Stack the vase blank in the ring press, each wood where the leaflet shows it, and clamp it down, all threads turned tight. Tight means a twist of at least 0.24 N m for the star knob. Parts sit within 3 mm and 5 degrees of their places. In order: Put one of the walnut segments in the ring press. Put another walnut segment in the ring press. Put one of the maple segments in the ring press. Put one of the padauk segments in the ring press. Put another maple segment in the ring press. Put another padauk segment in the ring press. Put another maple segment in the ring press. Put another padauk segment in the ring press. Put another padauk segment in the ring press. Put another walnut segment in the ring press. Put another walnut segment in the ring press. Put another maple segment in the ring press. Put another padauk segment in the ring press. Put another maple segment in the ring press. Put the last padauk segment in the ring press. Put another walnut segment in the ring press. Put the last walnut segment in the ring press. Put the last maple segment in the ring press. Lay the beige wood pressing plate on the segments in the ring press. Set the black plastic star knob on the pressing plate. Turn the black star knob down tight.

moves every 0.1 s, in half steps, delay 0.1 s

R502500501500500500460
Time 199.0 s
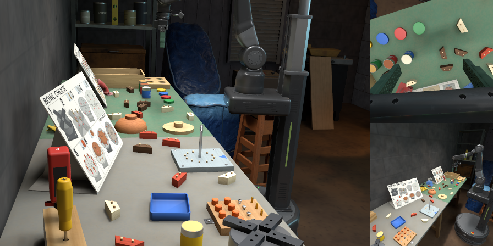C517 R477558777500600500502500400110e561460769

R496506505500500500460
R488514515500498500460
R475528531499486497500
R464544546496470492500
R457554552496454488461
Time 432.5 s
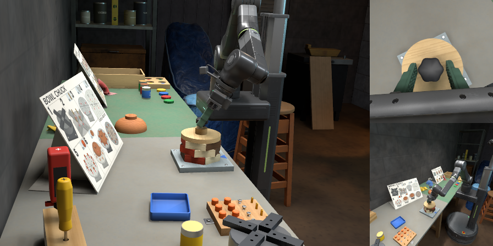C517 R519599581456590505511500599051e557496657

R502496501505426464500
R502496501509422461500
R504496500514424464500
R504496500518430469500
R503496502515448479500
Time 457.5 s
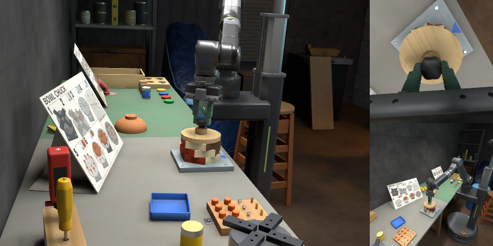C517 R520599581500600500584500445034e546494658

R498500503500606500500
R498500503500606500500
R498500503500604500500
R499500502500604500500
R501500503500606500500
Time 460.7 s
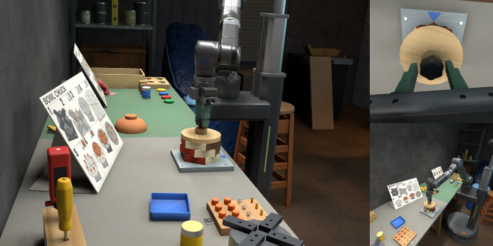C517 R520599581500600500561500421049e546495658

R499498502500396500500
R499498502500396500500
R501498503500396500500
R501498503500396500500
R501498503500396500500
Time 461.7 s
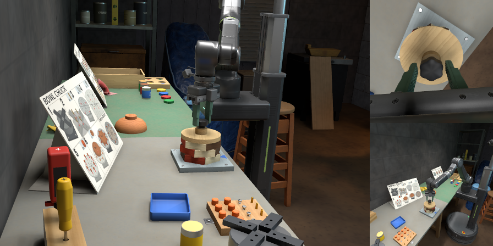C517 R520599581500600500554500584049e546495658

R501498503500396500500
R499498502498396499500
R499498502498396499500
R501498503500396500500
R501498503500402500500
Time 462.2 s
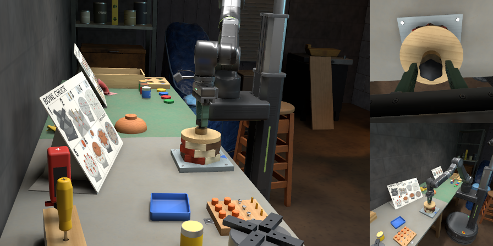C517 R520599581500600500458500591049e545494658

R500498500500440500500
R499498502499480502500
R501500503
R501498503500500500460
R501498503500500500460
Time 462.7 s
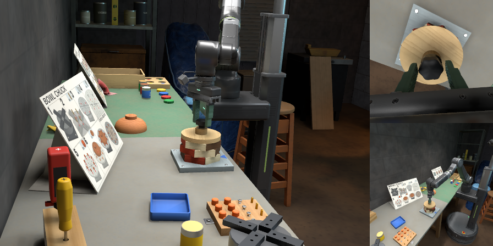C517 R520599581500600500435500576049e546494658

R499498502498500499460
hold
R501500503500500500460
R501500503502500501490
R501500503500508500490
R501500503500546500490
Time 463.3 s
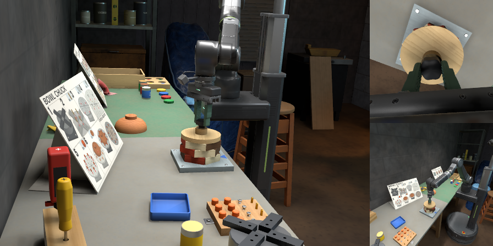C517 R520599581500600499437501578034e545494658

R501500503502586501500
R501500503500604500500
R501500503500608500500
R501500503500608500500
R501500503500606500500
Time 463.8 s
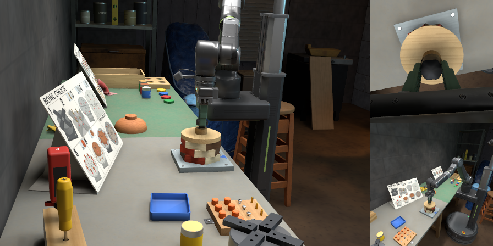C517 R520599581500600499526501597034e546494658

R501500503500606500500
R499500502500608500500
R499500502500608500500
R499500502500606500500
R499500502500606500500
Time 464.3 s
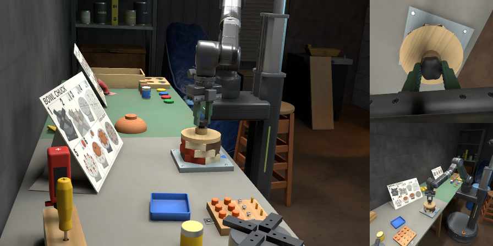C517 R520599581499600500596501528034e546495658

R499500502500608500500
R499500502500608500500
R499500502500606500500
R499500502500606500500
R499500502500608500500
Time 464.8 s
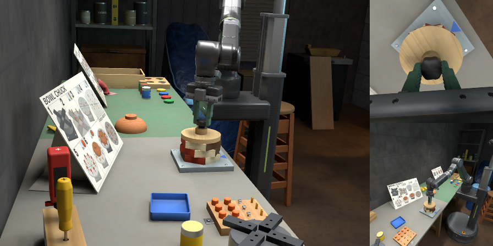C517 R520599581500600501574501433034e546495658

R499500502500608500500
R499500502500600500500
R499500502500562500500
hold
hold
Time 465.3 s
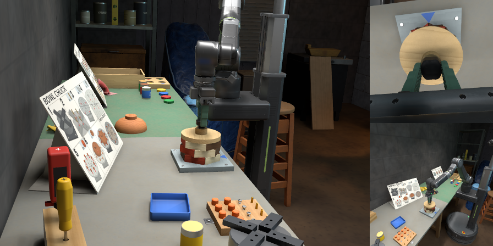C517 R521599581500600501514501401034e545495658

hold
R498500503499538502500
R498500503499570502500
R498500503500550500500
R498500503500520500500
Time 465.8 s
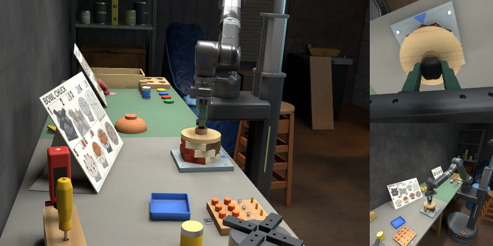C517 R521599581500600501484501401034e545495658

hold
hold
R498500503500522500500
R498500503500536500500
R498500503500526500500
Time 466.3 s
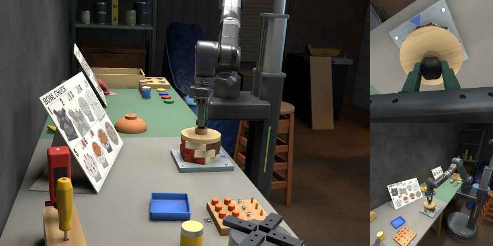C517 R521599581500600500469500405034e545495658

R498500503500512500500
hold
hold
R498500503500504500527
hold
hold
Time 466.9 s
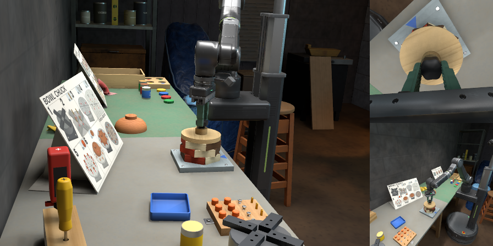C517 R521599581501600500465500406034e545495658

hold
R502498501
hold
R502490501
R501478503
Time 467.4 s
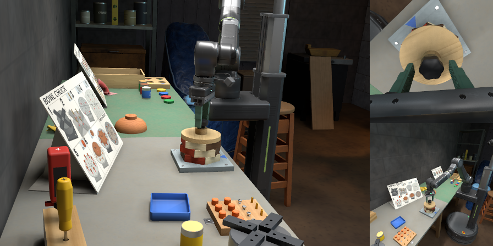C517 R520599581501600500464501407061e545495658

R504458505
R510434503
R524420507
R542420511
R555426514
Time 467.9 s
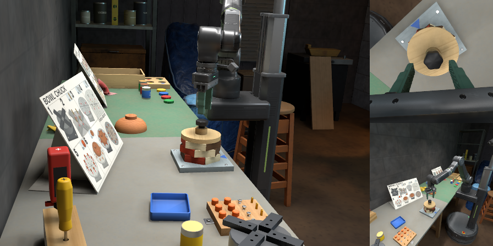C517 R524584582501600500464500407061e549487665

R559432514
R550448513
R535466511
R519482507
R507492504
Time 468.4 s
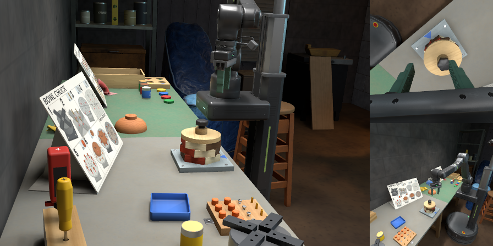C517 R537569585500600500464500407061e554481671

R501498503500500500500
hold
hold
R499498502
hold
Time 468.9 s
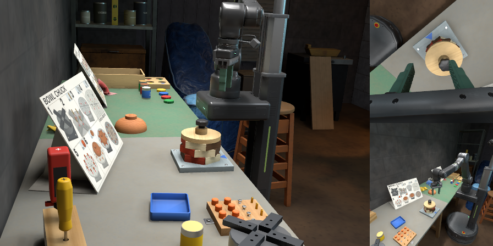C517 R538569585500600500464500407061e554481671

hold
hold
hold
hold
hold
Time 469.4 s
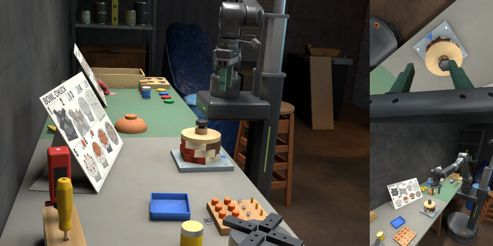C517 R538569585500600500464500407061e554481671

done
